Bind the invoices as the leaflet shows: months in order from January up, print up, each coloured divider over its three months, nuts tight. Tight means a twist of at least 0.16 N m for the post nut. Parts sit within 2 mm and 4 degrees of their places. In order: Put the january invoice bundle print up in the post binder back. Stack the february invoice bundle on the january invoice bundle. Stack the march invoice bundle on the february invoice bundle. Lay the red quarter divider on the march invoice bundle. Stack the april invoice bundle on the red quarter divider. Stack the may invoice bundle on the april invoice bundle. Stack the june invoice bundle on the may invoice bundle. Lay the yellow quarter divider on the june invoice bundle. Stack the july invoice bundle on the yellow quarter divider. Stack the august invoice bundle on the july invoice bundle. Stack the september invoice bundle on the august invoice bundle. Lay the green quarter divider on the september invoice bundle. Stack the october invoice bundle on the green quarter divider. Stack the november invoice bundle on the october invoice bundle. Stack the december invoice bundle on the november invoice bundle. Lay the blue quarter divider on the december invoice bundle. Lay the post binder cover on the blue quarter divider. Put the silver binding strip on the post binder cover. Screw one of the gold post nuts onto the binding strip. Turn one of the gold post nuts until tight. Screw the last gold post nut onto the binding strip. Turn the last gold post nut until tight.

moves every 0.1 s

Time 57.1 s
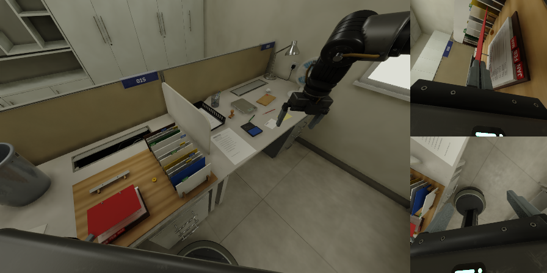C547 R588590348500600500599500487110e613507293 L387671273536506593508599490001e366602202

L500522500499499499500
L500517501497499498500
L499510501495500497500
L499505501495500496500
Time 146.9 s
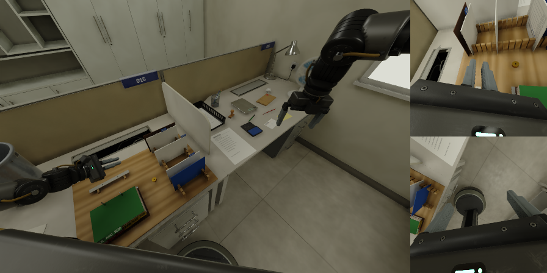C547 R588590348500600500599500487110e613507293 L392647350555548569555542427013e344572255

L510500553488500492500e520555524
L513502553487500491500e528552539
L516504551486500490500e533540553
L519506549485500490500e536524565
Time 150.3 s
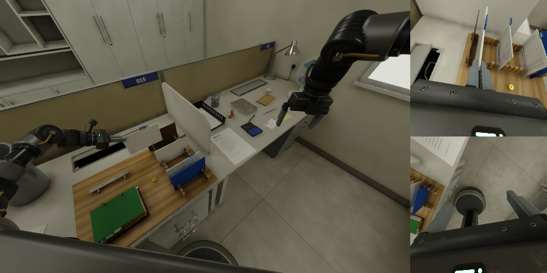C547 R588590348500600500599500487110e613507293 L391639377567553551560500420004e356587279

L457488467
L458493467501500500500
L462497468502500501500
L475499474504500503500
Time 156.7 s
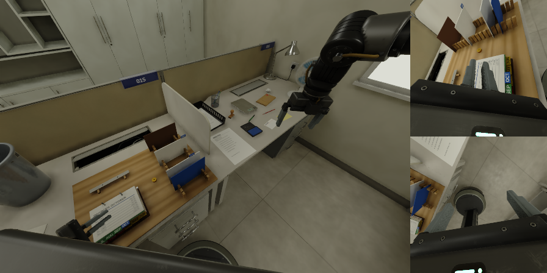C547 R588590348500600500599500487110e613507293 L406651290546540579545566440013e397609176

L534490541486500489500
L535492542486500489500
L535494542485500489500
L536496541485501489500e468517560
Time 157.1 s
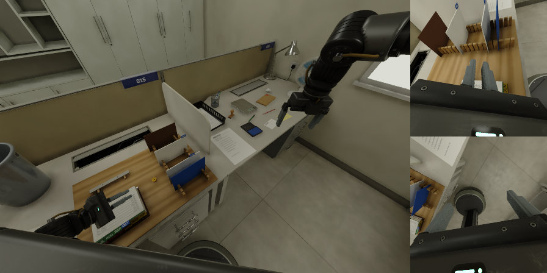C547 R588590348500600500599500487110e613507293 L422648308553548570554544428013e386618195

L536499540485500488500e472515565
L536501539484500488500e481516568
L534504536484500488500
L533506533484501488500
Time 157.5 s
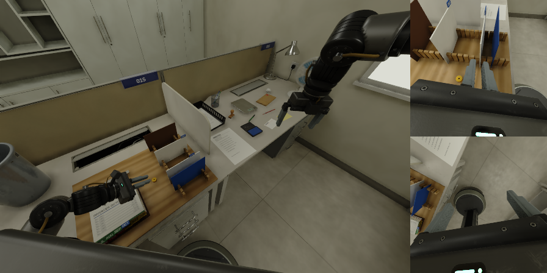C547 R588590348500600500599500487110e613507293 L437649324563552558560516421013e378625223

L531510528487501490500
L528513524491500493500
L527515521494500496500
L523515517
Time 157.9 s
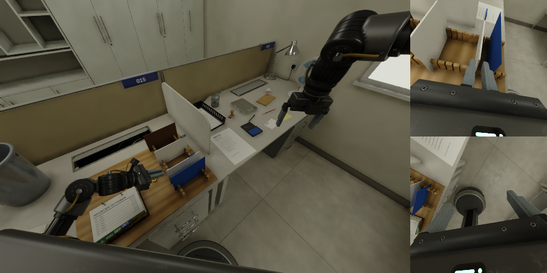C547 R588590348500600500599500487110e613507293 L449655335568553551560500420013e382631242

L519514514
L515512511
L510508507
hold
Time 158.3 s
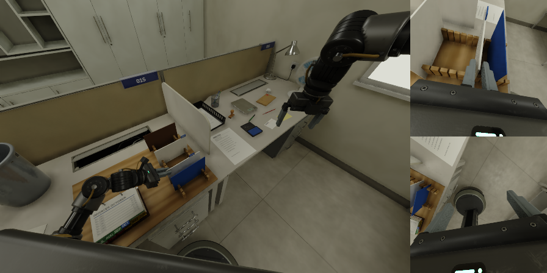C547 R588590348500600500599500487110e613507293 L455659339568553551560500420013e389635247

L501500501
hold
L500500500
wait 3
L499501499
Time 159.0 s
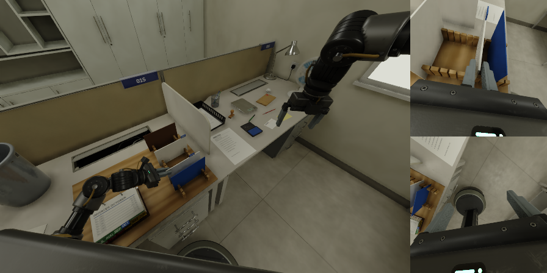C547 R588590348500600500599500487110e613507293 L455659339567553551560500420013e389635247

hold
L500500500
hold
L500500500500500499487
hold
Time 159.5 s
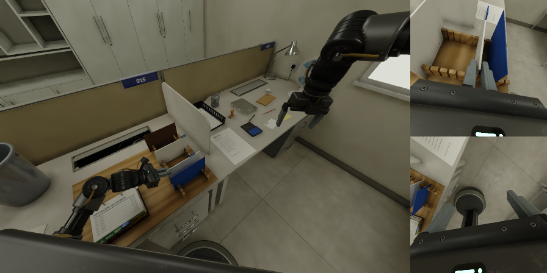C547 R588590348500600500599500487110e613507293 L455659339568553551560500420004e389635247

hold
hold
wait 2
L499498499
L494492495
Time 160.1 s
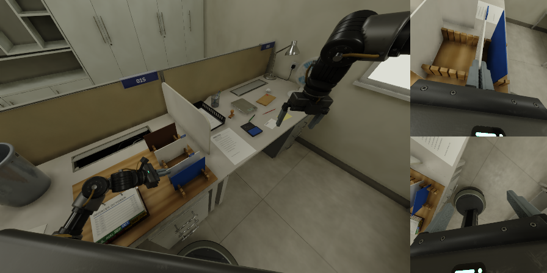C547 R588590348500600500599500487110e613507293 L455659339568553551560500420004e389635246

L487484490
L479477484
L473473479
L467472474
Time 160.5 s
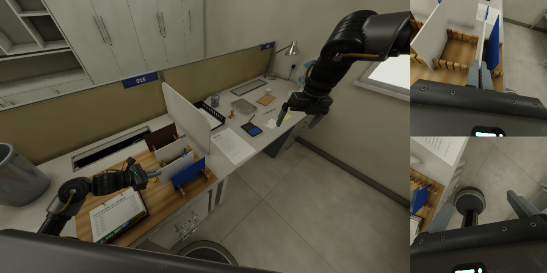C547 R588590348500600500599500487110e613507293 L445649331568553551560500420004e379629242

L463475472e472475469
L461482470
L459489468
L458495468
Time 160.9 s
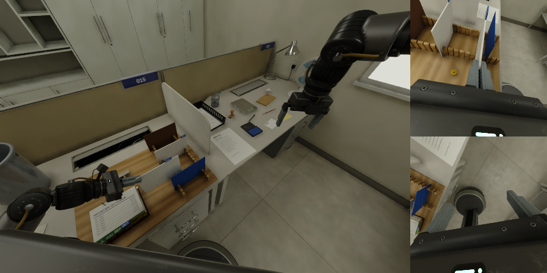C547 R588590348500600500599500487110e613507293 L427642318568553551560500420004e368617226

L458497468
L459498469502500501500
L463499471503500503500
L473498477508499506500
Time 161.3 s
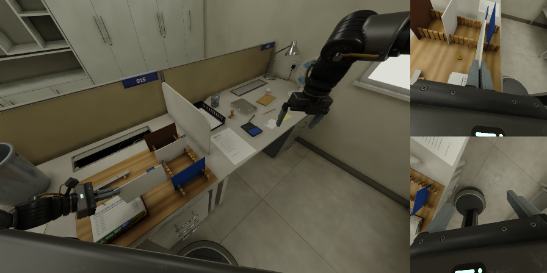C547 R588590348500600500599500487110e614507293 L411641305566553553560505420004e366607209

L483495483513499509500
L488492485515500511500
L489490486515500512500
L490491486515500511500
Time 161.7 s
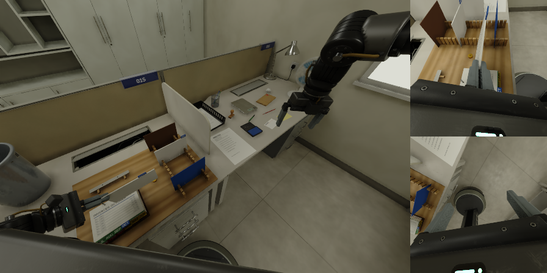C547 R588590348500600500599500487110e613507293 L406638299558552563557528423004e372605195

L489493486516500511500
L488498486516500511500
L489503486515500511500
L490508485515500511500
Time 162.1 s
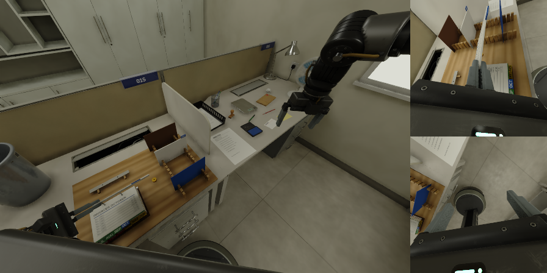C547 R588590348500600500599500487110e613507293 L400637293549544575549557434004e384606183

L490511486515500511500
L489513486515500511500
L489515486515500511500
L490517485515500511500
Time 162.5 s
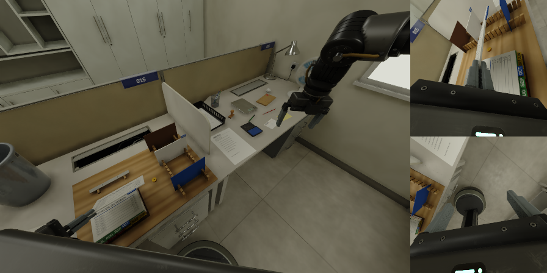C547 R588590348500600500599500487110e613507293 L396643286543533584538578450004e396608175

L490517485515499511500
L489519485515499512500
L490521485515500512500
L490522485515500511500
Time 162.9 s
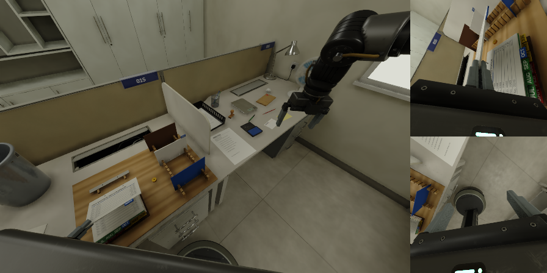C547 R588590348500600500599500487110e613507293 L391652280538520590523592470004e404610173

L490523485515500511500
L490523485515500512500
L491521486513500511500
L495516491508500506500
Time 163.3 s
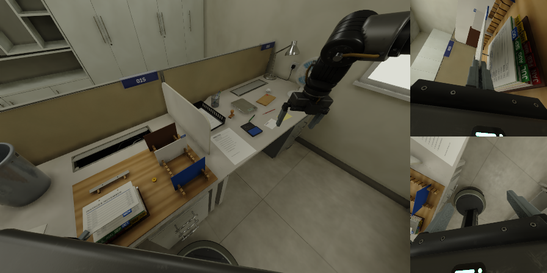C547 R588590348500600500599500487110e614507293 L387661273536507593508599489004e402612176

L498510497
L500504500
hold
hold
L500500500
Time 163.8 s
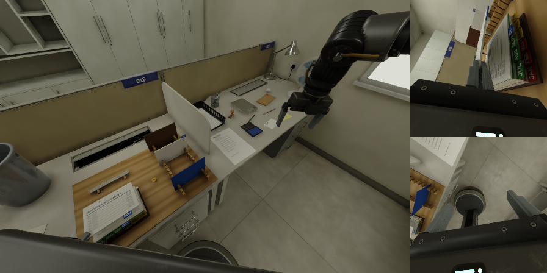C547 R588590348500600500599500487110e613507293 L387663273536507593507599490004e401613177

hold
L500503500501500500500
L501507500502500500500
L501509501
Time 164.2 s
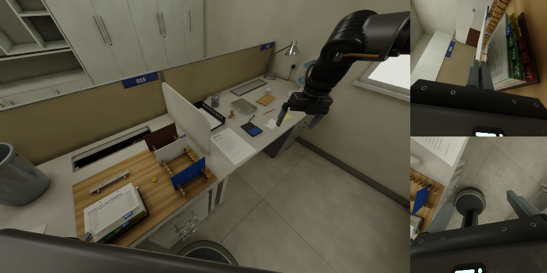C547 R588590348500600500599500487110e613507293 L387665273536505593507599492004e400613178

L500508501
L500508500
L500508499
L501505500
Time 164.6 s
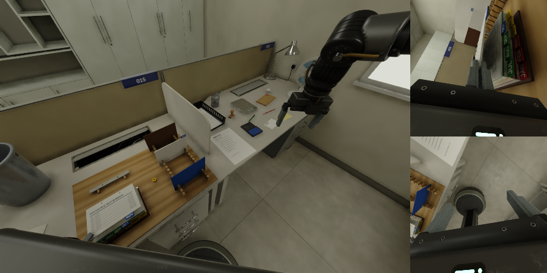C547 R588590348500600500599500487110e613507293 L387669273536505593507599491004e399615180

hold
L500500500
hold
L500501500
L500507500500500500500
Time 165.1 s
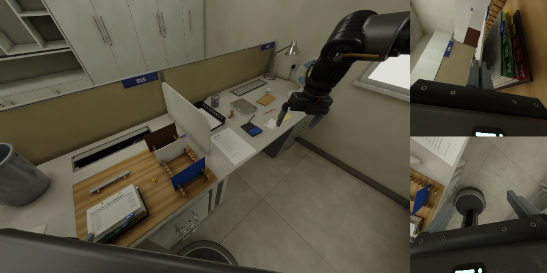C547 R588590348500600500599500487110e613507293 L387670273536506593507599491003e399615180

L500511500499500499500
L500508500
hold
hold
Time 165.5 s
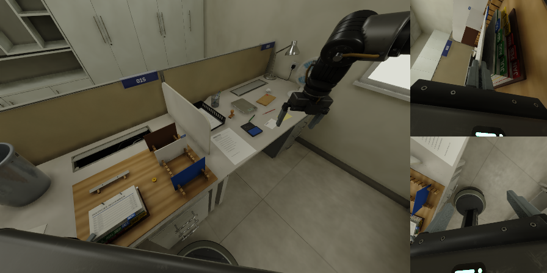C547 R588590348500600500599500487110e614507293 L387673273536506593508599490003e398616182

hold
hold
L500500500500500500513
hold
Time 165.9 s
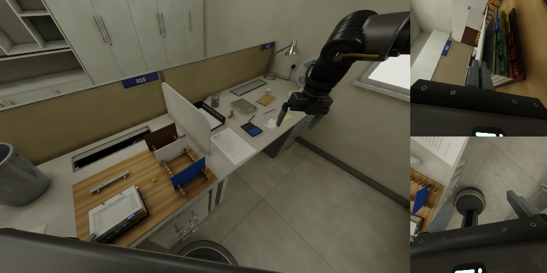C547 R588590348500600500599500487110e613507293 L387673273536507593508599490003e398616182

hold
hold
L500500498
L496500489
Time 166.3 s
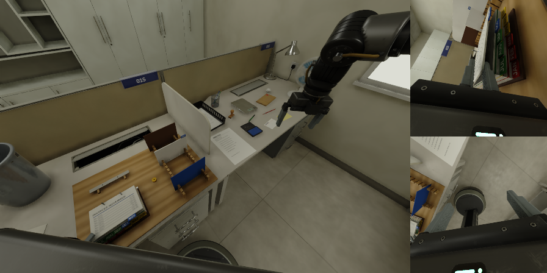C547 R588590348500600500599500487110e613507293 L387673273536506593508599490016e397616182

L492499480e495492495
L491493477496500497500e498489490
L493486483493500494500
L498480496489500492500
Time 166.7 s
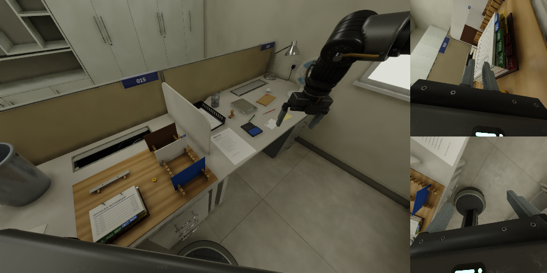C547 R588590348500600500599500487110e614507293 L384669265536511593514597483016e397611178

L503476511486500490497
L507475523485501488500
L509477532485500488500
L511479540485500489500
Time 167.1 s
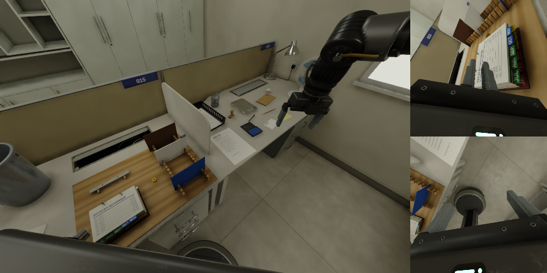C547 R588590348500600500599500487110e613507293 L387659276540526588529587461013e400610175

L513481545485500489500
L514483548486500489500
L515486550487500489500
L516489550487500490500
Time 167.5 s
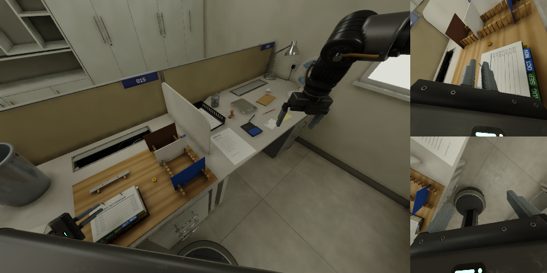C547 R588590348500600500599500487110e613507293 L393652297545537581542572444013e393616185

L517490550488500491500e475517543
L517491550488500491500e475516549
L517493550488500491500
L518494550488500491500
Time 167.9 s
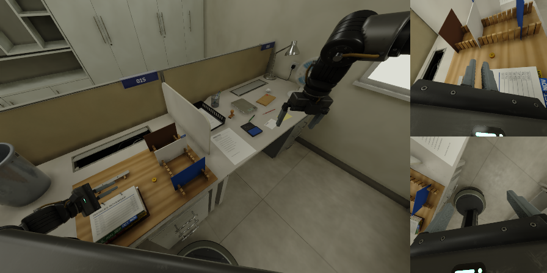C547 R588590348500600500599500487110e613507293 L401649319551544574551554433013e383622205

L519495551487500490500
L520497550487500490500
L520499549487500491500
L522501548486500490500
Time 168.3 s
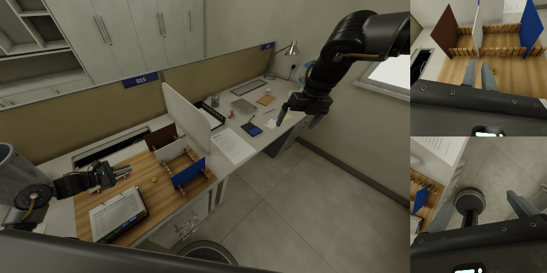C547 R588590348500600500599500487110e614507293 L410648341558550565557532424013e374624233

L523502547486500489500e499501566
L524505543485500489500e506500563
L524507538485500489500e510498557
L525511532489500492500
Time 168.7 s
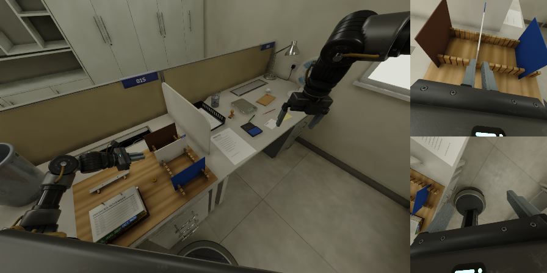C547 R588590348500600500599500487110e613507293 L420651359566553553560505420013e376624260

L525514525494500496500
L523515519497500498500
L520515516
L516513512
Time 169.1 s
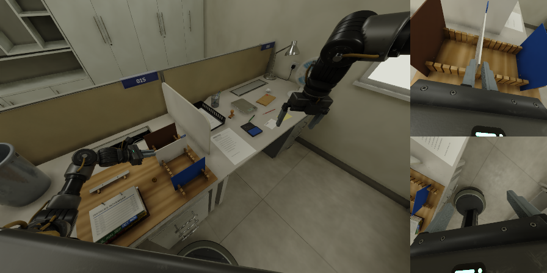C547 R588590348500600500599500487110e613507293 L430658367568553551560500420013e383626271

L512510509
L507505505
hold
L501500500
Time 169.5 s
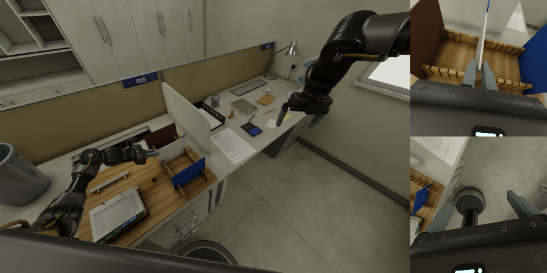C547 R588590348500600500599500487110e613507293 L432659369568553551560500420013e386627273

hold
L500500500
hold
L500500499500500500487
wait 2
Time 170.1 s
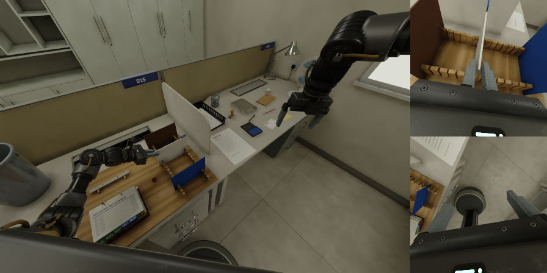C547 R588590348500600500599500487110e613507293 L433660369568553551560500420013e386627273

hold
hold
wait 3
L496495497
L490487493
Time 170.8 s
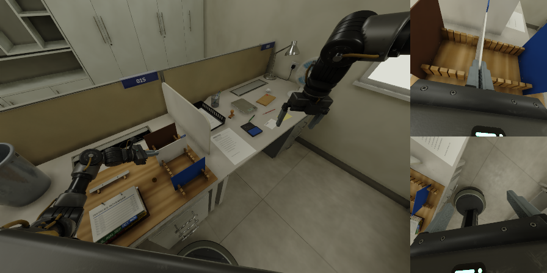C547 R588590348500600500599500487110e613507293 L432659368567553551560500420004e385627273

L482479487
L476473482e474487484
L471470478e467480479
L467468475e466477476
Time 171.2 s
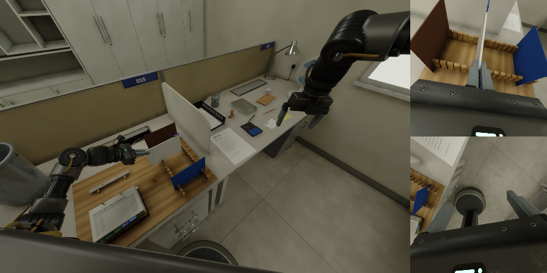C547 R588590348500600500599500487110e613507293 L422648361567553551560500420004e375621266

L464470472e463471471
L462475470e466471468
L461480470
L459485469
